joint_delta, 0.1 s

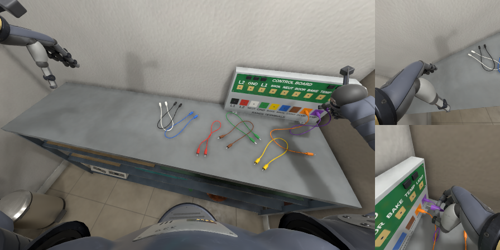R joints 18 71 -9 92 26 -84 118, 523 -653 182, 53 -12 -84, -22 -98 0, 2, tips 17 34 107, 18 57 110, 7 45 62, -10 44 55, -23 42 51. L joints 74 64 -32 107 72 -104 30, 506 367 388, 0 0 -100, -100 0 0, 96, tips 15 12 123, 21 -106 124, 4 -106 125, -13 -107 122, -28 -104 102. Torso joints 751. Base. Head -2 52. Camera 125 -3 596, 62 -2 -79, -3 -100 0

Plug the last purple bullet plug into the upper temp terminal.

R606445450410451496462498t502520487i505479484m500500501r500500500l500500500 L500501501500501500500500 B500500500
